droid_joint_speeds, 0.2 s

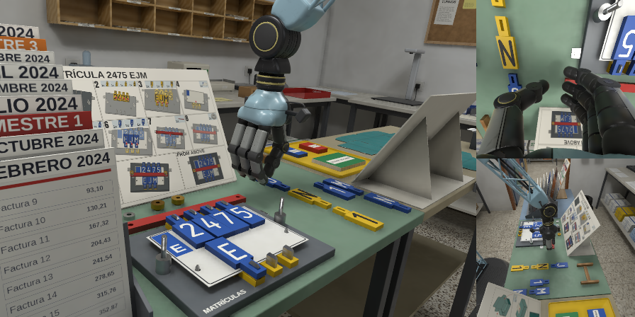R joints 12 50 23 99 -29 38 -77, 746 59 78, 0 0 -100, -24 97 0, 24, tips 0 -24 176, 30 23 178, 0 23 178, -30 22 178. Torso joints 625. Base. Camera 97 511 335, 82 -49 -29, -49 -87 9

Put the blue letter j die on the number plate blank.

[0.19, 0.24, 0.04, -0.50, 0.02, 0.27, -0.34, 0.84, 0.000, 0.000, 0.000, 0.000, 0.000, 0.000, 0.000, 0.000, 0.000, 0.000, 0.000, 0.000, 0.000, 0.000, 0.000, 0.00]
